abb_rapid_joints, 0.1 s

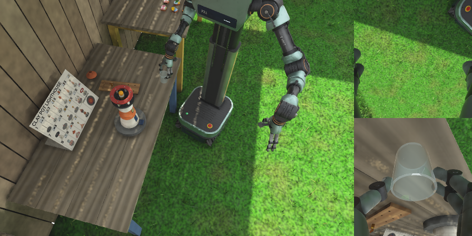R joints -40 5 105 -4 -45 -66, 237 -284 65, 33 -10 -94, 30 95 0, 53, tips 0 -35 145, 12 35 147, -12 34 147. L joints 15 50 88 50 -103 33, 466 511 338, 1 -1 -100, -83 -56 0, 126, tips 0 79 143, 12 -78 144, -12 -78 144. Torso joints 881. Base. Camera 1168 414 1444, -42 -26 -87, -54 84 0
T_ROB_R: MoveAbsJ [-40.2,5.1,104.7,-4.3,-45.5,-66.1], vmax, fine, tool0;
T_ROB_R: g_MoveTo 52.8;
T_ROB_R: Set_thumb [0.0,-35.3,145.3];
T_ROB_R: Set_index [11.5,34.8,146.7];
T_ROB_R: Set_middle [-11.5,34.5,146.7];
T_ROB_L: MoveAbsJ [15.1,49.6,87.9,49.9,-103.3,32.6], vmax, fine, tool0;
T_ROB_L: g_MoveTo 126.1;
T_ROB_L: Set_thumb [0.0,79.2,142.9];
T_ROB_L: Set_index [11.5,-78.0,144.2];
T_ROB_L: Set_middle [-11.5,-77.9,144.1];
Set_torso [881.5];
Set_base [0.0,0.0,0.0];

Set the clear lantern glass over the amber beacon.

T_ROB_R: MoveAbsJ [-41.3,5.4,107.4,-4.1,-47.1,-66.0], vmax, fine, tool0;
T_ROB_R: g_MoveTo 38.1;
T_ROB_R: Set_thumb [0.0,-23.5,143.3];
T_ROB_R: Set_index [11.5,26.1,145.7];
T_ROB_R: Set_middle [-11.5,25.3,145.7];
T_ROB_L: Set_thumb [0.0,79.7,142.9];
T_ROB_L: Set_index [11.5,-77.6,144.8];
T_ROB_L: Set_middle [-11.5,-77.5,144.7];
Set_base [-0.1,0.0,0.0];
